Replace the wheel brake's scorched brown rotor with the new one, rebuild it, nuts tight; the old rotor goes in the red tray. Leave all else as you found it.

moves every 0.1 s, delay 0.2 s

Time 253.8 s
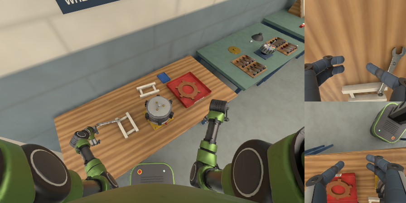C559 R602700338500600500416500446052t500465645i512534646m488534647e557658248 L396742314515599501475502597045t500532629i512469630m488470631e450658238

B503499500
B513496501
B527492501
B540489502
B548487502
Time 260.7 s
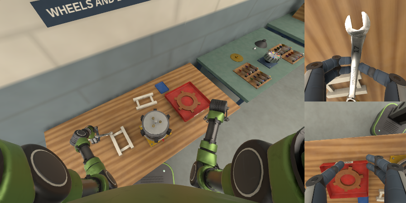C559 R602700338500600500416500445052t500465645i512534646m488534647e557658249 L396737315513599500484502599012t500514627i512485630m488485630e450658237

L541442513499519501500
L552451517498524501500t500486493i500513493m500514493
L560461520499527501500
L565469521499529502500
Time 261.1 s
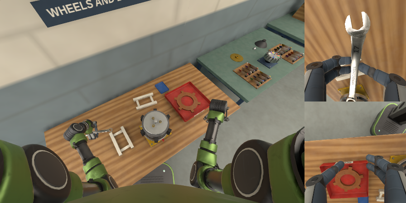C559 R602700338500600500416500445052t500465645i512534646m488534647e557658249 L404717318512599498497502600012t500514627i512485630m488485630e452657234

L568476522499531502500
L569480523499532502500
L570483523500532502500
L571485524500532501500
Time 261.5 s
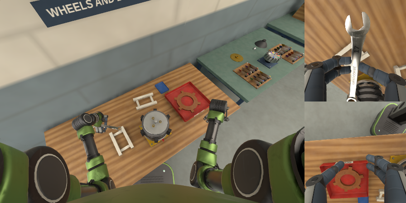C559 R602700338500600500416500445052t500465645i512534646m488534647e557658249 L427706326507599492532505595012t500515629i512485630m488486630e449657233

L572486523500533501500
L572487524500533501500
L572487524501533502500
L572487524501533502500
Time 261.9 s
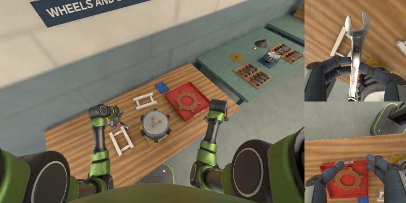C559 R602700338500600500416500445052t500465645i512534646m488534647e557658249 L446702333502600491559506580012t500515629i512485630m488486630e445658240

L572486524501533502500
L572486524501533501500
L572486523502533501500
L572486523502532501500
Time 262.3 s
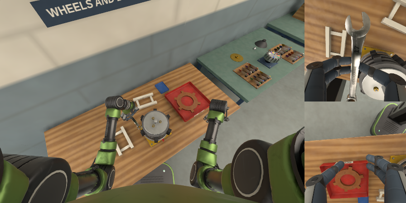C559 R602700338500600500416500445052t500465645i512534646m488534647e557658248 L469698340495600492583509554012t500515629i512485630m488486630e447657253

L572486523502532501500
L571486523502532501500
L571486522502533501500
L570489522502532501500
